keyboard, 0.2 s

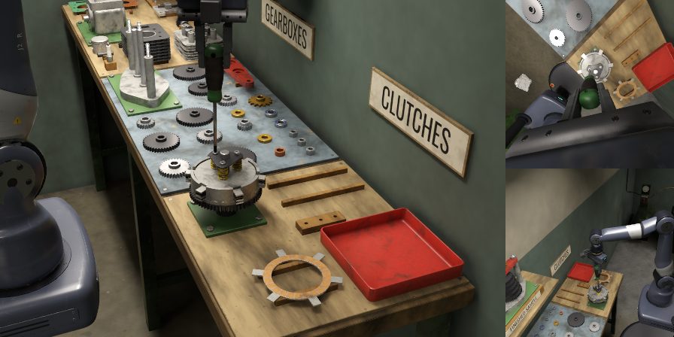R -64 411 1059, -1 100 -1, 100 1 -6, 31. Base. Camera 715, 0 51 86, 100 0 0

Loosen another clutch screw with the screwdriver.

> a2 r1 q26 x10
